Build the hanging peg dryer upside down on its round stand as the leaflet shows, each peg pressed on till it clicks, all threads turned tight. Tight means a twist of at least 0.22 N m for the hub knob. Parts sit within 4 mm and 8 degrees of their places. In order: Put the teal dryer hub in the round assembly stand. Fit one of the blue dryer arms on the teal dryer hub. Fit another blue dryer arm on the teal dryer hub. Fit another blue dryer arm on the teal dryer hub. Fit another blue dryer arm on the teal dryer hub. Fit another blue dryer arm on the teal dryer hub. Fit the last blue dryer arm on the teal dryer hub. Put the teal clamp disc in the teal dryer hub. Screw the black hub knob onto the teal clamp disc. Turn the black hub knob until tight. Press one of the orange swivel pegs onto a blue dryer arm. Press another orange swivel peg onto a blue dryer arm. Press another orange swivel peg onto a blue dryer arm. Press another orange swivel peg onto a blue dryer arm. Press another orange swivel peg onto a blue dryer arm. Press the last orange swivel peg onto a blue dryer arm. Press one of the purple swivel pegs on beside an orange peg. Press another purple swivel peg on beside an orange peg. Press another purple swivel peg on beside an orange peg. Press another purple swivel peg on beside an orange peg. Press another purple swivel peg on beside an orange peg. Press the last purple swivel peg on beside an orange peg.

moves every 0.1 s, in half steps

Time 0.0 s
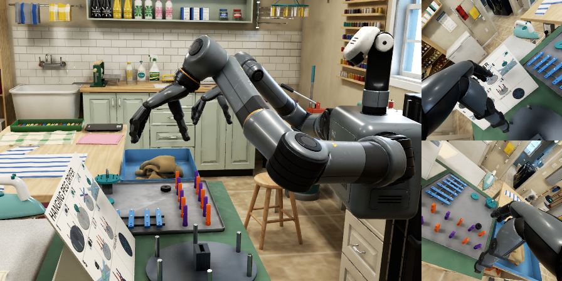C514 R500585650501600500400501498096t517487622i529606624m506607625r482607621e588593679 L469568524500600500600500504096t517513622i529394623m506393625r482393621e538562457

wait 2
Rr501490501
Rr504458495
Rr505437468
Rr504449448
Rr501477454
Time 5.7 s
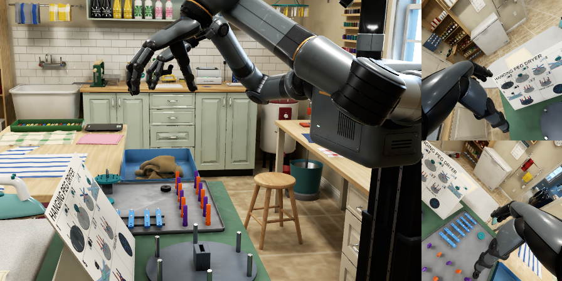C514 R468549610501600500405501469096t517487622i529606623m506607625r487540567e543558663 L475533480500600500594500533096t517513622i529394623m506393625r482393621e561527437

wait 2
R500500502 L500500500
hold
R493506506 L511500493500498500500
R477518516500502500500 L530500480500492500500
R459538528 L552500467500486500500
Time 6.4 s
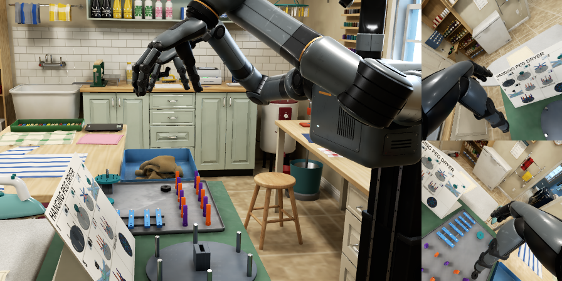C514 R464552612501600500405501469096t517487622i529606623m506607625r487540567e544558663 L479533477500600500593500537096t517513622i529394623m506393625r482393621e563527435

R447558535500504500500 L569498455500482500500
R441572539500506502500 L576498449500480500500e573484462
R438580542500506502500 L580500448500478498500e588472463
R438580543500506502500 L580500448500478498500e588474471
R439582545500506502500 L578500449500478498500
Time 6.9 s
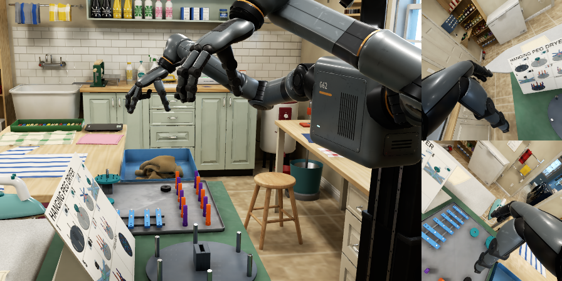C514 R448572623501600500403501474096t517487622i529606623m506607625r487540567e545563662 L500533464500600500584501554096t517513622i529394623m506393625r482393621e584523425

R439582545500506502500 L577500451500480498500
R438584543500506502500 L579500450500480498500
R440582541499508502500 L578500448500478498500
R440584541499508502500 L578500448500478498500
R439584539500506502500 L578498448502478500500
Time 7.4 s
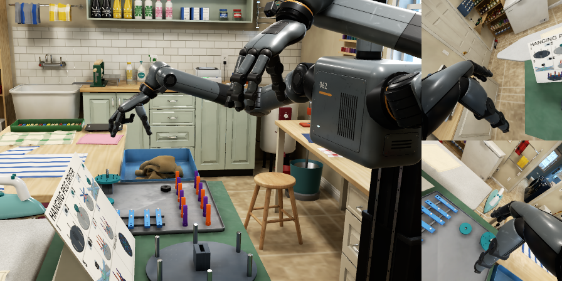C514 R431595635501600500402501480096t517487622i529606623m506607625r487540567e541568658 L522533450500600500572500570096t517513622i529394623m506393625r482393621e611517424

R439586539500506502500 L580498448502478500500
R442584541501506504500 L579500450500480498500
R442586541501506504500 L577500451500480498500
R444588540500508502500 L575498451500478500500e596474574
R443588538500508502500 L576498449500478500500e582492569
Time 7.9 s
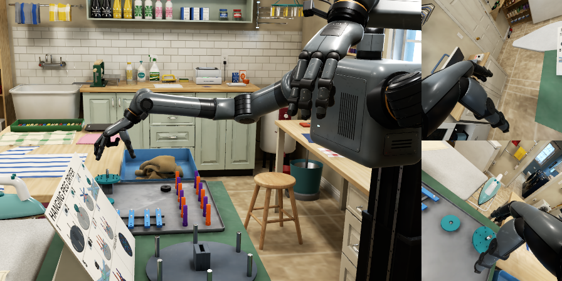C514 R416619646501600499401501485096t517487622i529606623m506607625r487540567e530572648 L543532437500600500556500583096t517513622i529394623m506393625r482393621e644503443

R448582533 L572500450500480498500e571482582
R460568522 L562500457500482498500e553480578
R475548514500502502500 L544498469500488498500e531496544
R489522505 L521498487e511506510
R496506501502502501500 L505500495e500498502
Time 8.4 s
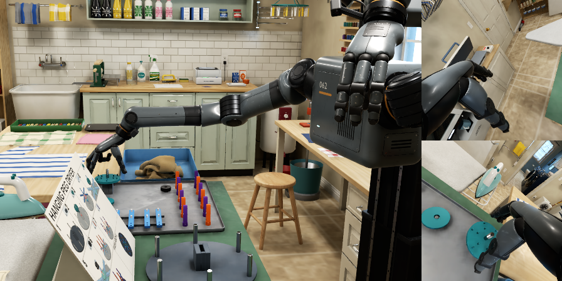C514 R408632650501600499401500487096t517487622i529606623m506607625r487540567e518572636 L555532429500600500547500588096t517513622i529394623m506393625r482393621e657502458

hold
hold
R502508501500500502500
R503518503503500503500
R500528502
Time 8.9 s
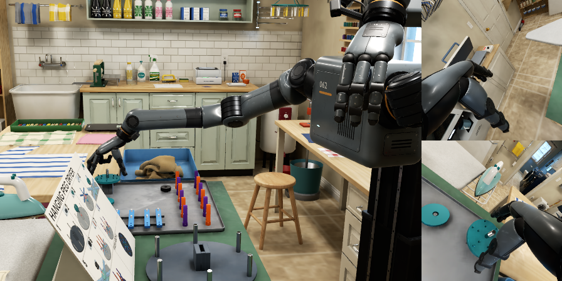C514 R409635651499600502401499487096t517487622i529606623m506607625r487540567e519573637 L555532429501600500547500588096t517513622i529394623m506393625r482393621e657501458

R498530499 L502500500500498500500
R499520496
hold
hold
R500500502
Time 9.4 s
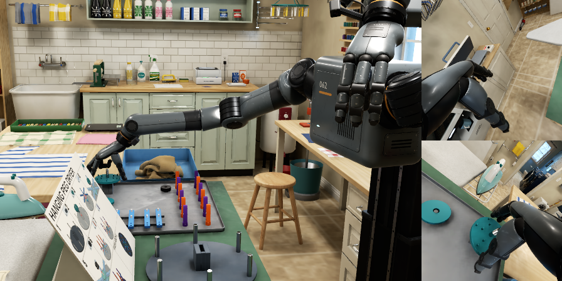C514 R409638651499600502401499487096t517487622i529606623m506607625r487540567e518574634 L555532429501600500546500589096t517513622i529394623m506393625r482393621e657501458

hold
hold
Rt500503501i500498501m500497500
Rt500505501i500496501m500495500
Rt500505501m500495500
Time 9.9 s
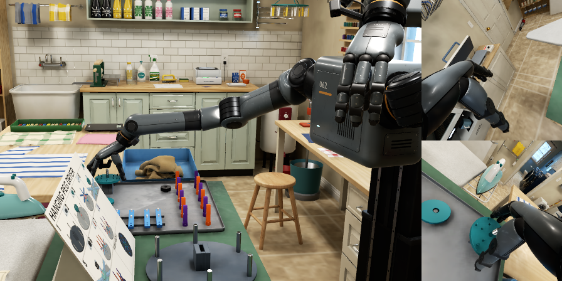C514 R408638651499600502401499487096t517491623i529603624m506603625r487540567e518574634 L555532429501600500546500589096t517513622i529394623m506393625r482393621e657501458

Rt500503501i499494501m500495500
Rt500507500i499494500m500495500
Rm500495500
Rt500501500m500495500
Ri500501500m500495500
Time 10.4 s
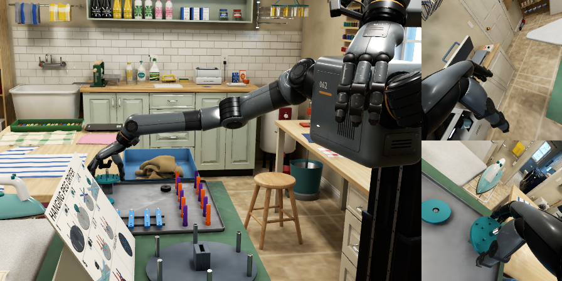C514 R409638651499600502401499487086t517494623i528597624m506596624r487540567e518574634 L555532429501600500546500589096t517513622i529394623m506393625r482393621e657501458

Rt500503501i500498500m500499500
Rt500519501i499492501m500496500r500500499
Rt501532501i499486502m500489500r500500497
Rt502539498i499482501m500483499
R500494500i499481501r500500497
R500470500t503536498r500500497
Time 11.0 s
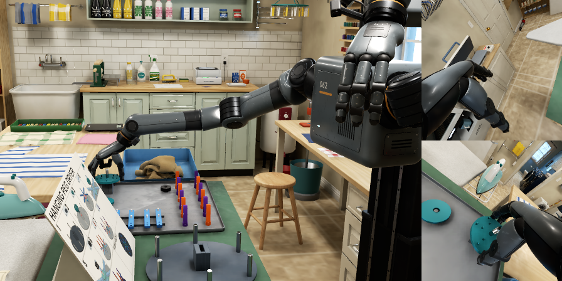C514 R409638651499600502401499487081t516498624i528596625m506596624r487540564e518574635 L555532429501600500546500589096t517513622i529394623m506393625r482393621e657501458

R500442498m500483499r500500497
R506412490r500500497
R516394473500498500500
R536406444r500501497
R554430417
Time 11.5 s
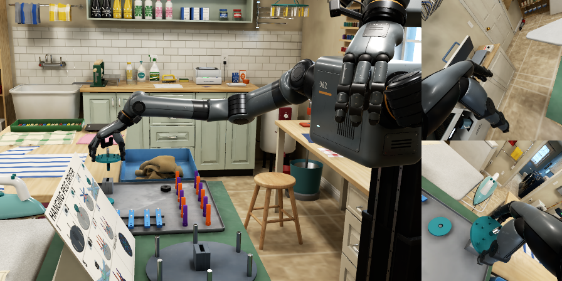C514 R412617644498600502401499487081t516499624i528596625m506596624r487541559e526572645 L555532429501600500546500589096t517513622i529394623m506393625r482393621e657501458

R565452400
R568464396r500501498 L498498500
R565478394
R564486388
R562492389e514516499
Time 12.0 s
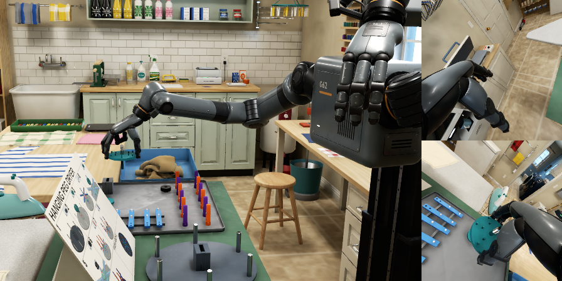C514 R430608616498600502401498487081t516499624i528596625m506596624r487542557e538578651 L555532429501600500546500589096t517513622i529394623m506393625r482393621e656501458

R563494386
R563498384500500498500
R562502382
R559504385500500498500t504535498r500501500
R555504386
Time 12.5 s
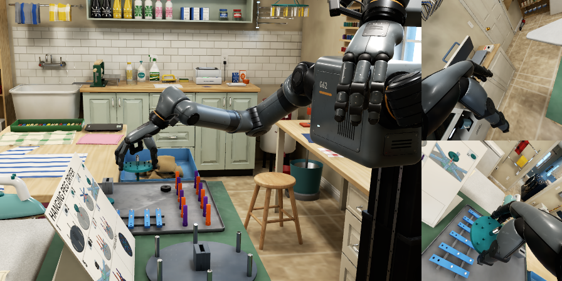C514 R447607585498600502401498487081t516499624i528596625m506596624r486542556e538584646 L555532429501600500546500589096t517513622i529394623m506393625r482393621e656501458

R557508386
R557510386 L502500500
R557512386
R559514387498500499500
R562516389
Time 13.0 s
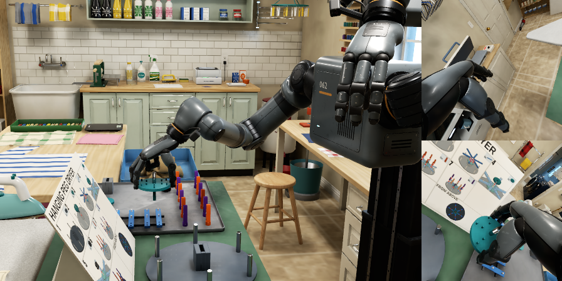C514 R463610554498600501401499487081t517499624i528597624m506596625r486543556e532592631 L555532429501600500546500589096t517513622i529394623m506393625r482393621e657501458

R565518392e480522433
R569520393500498498500e484520432
R573524400e494522430 L500500500
R580530411500500498500e505524435
R581532425e514522447
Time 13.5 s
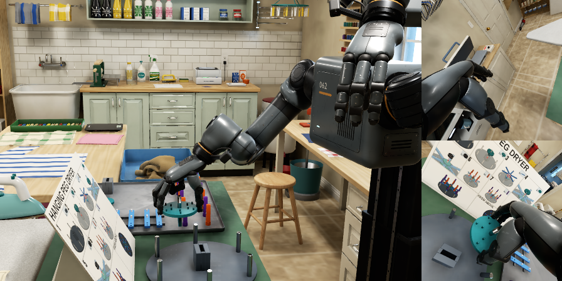C514 R483616526499600501401499487081t517499624i528597624m506596625r486543556e530598612 L555532429501600500546500589096t517513622i529394623m506393625r482393621e657501458

R567536451e517518469
R547536474
R523522493
R506508501
hold
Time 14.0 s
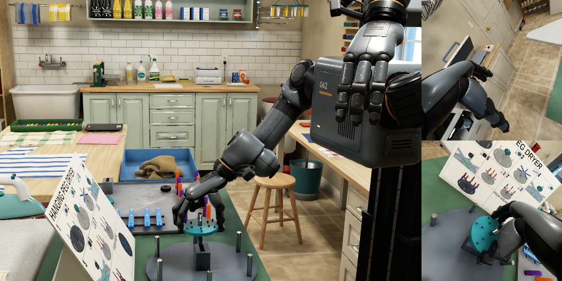C514 R494623519499600501401499487081t517499624i528597624m506596625r486543556e533601608 L555532429501600500546500589096t517513622i529394623m506393625r482393621e657501458

hold
hold
R504502501
R507506503500498502500
R507508503503496503500
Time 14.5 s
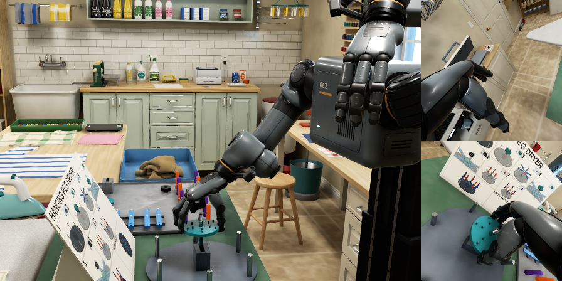C514 R495624519499600501401499486081t517499624i528597624m506596625r486543556e534602609 L555532429501600500546500589096t517513622i529394623m506393625r482393621e657501458

R507510503
R504510501
R502510501
R500510500
R500510500
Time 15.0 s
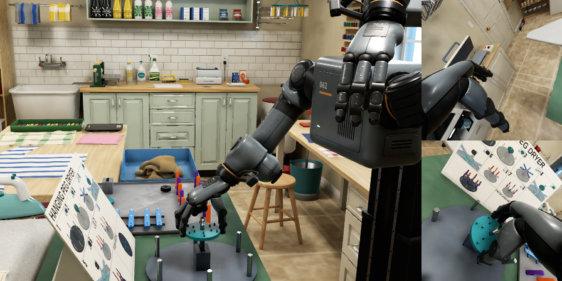C514 R496627520498600502401498485081t517499624i528597624m506596625r486543556e534602610 L555532429501600500546500589096t517513622i529394623m506393625r482393621e657501458

R500512500
R500512500
R500510500
R500510500
R500510502
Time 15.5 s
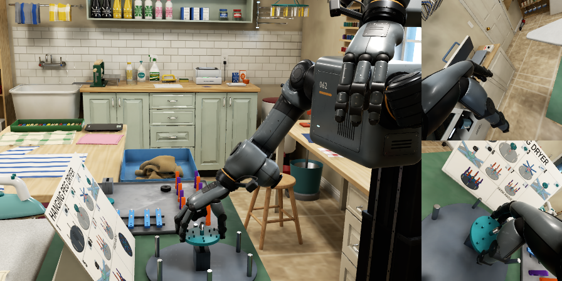C514 R496630520498600502401498485081t517499624i528597624m506596625r486543556e535602610 L555532429501600500546500589096t517513622i529394623m506393625r482393621e657501458

R500510502
R500510500
R500510500
R500510500
R500512502
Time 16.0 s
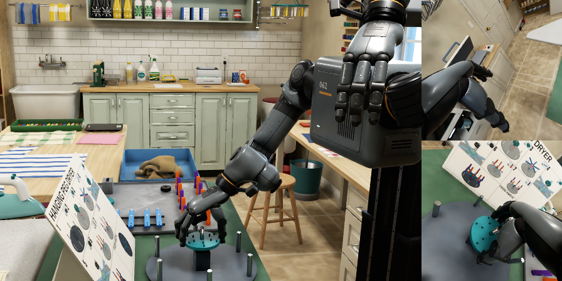C514 R496633520498600502401498485081t517499624i528597624m506596625r486543556e536603611 L555532429501600500546500589096t517513622i529394623m506393625r482393621e657501458

R500512502
R500510500
R500510500t501535498i499480501
R500510500
R500510500
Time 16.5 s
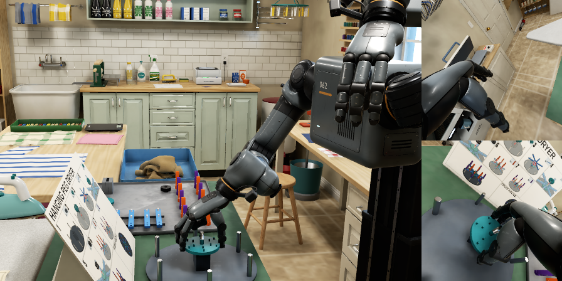C514 R496636520498600502401498485081t517499624i528597624m506596625r486543556e537603611 L555532429501600500546500589096t517513622i529394623m506393625r482393621e657501458

R500508500
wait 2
L498500500
Rt503530500i499483502m500485500 L500500500
Rt501512501i500493501m500494500 L500500500
Rt500499500i500501500m500501500
Ri500501500m500501500
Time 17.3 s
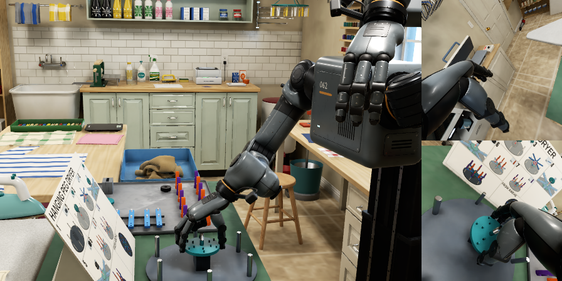C514 R496637520497600502401498485084t516497623i528598624m506597624r486543556e537603611 L555532429501600500546500589096t517513622i529394623m506393625r482393621e657501458

Rt500499500i500501500m500502500
Rt500499500i500502500m500502500
Rt500496500i500504500m500504500
R500484500t501491498i501507499m500509500r500499504e490494500
R500462500m500507500r500499505
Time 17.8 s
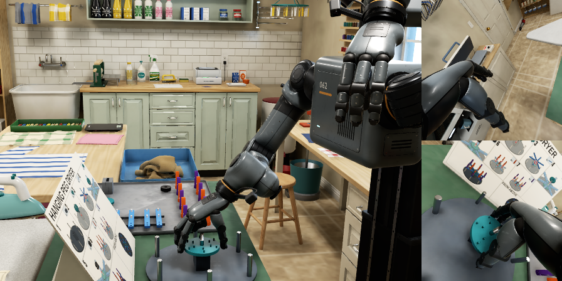C514 R496636520498600502401498485096t516491623i529604624m506603625r486543557e536603611 L555532429501600500546500589096t517513622i529394623m506393625r482393621e657501458

R500452500t501496499r500499505
R502454500m500501500r500499505
R502468500r500499505
Rr500499504
hold
